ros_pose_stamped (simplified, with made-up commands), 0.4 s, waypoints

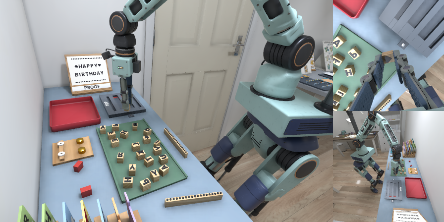R 541 -120 88, -3 -3 -100, -34 -94 4, 23. Base. Camera 546 547 427, -21 -85 -48, -98 19 9
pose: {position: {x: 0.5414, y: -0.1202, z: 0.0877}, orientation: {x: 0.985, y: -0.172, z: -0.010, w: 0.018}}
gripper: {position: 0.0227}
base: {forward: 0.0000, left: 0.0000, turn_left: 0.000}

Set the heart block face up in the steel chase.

pose: {position: {x: 0.5618, y: -0.1968, z: 0.0846}, orientation: {x: 0.854, y: -0.519, z: -0.023, w: 0.031}}
gripper: {position: 0.0131}
base: {forward: 0.0000, left: 0.0002, turn_left: 0.000}
